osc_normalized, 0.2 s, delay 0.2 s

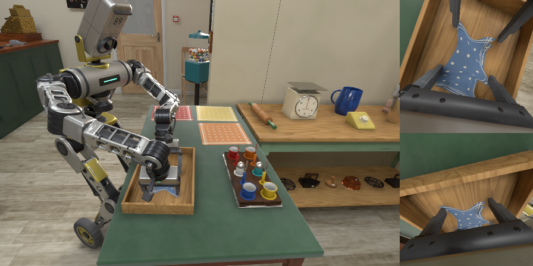R 558 -245 22, -18 30 -94, -87 -49 1, 96. L 504 -151 22, 22 -33 -92, -83 -56 0, 105. Base. Camera 907 -696 543, -38 80 -46, 89 45 4

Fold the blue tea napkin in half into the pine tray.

[-0.002, 0.001, 0.020, 0.000, 0.000, 0.000, -0.76, 0.000, 0.002, 0.017, 0.000, 0.000, 0.000, -0.91, 0.000, 0.000, 0.000]
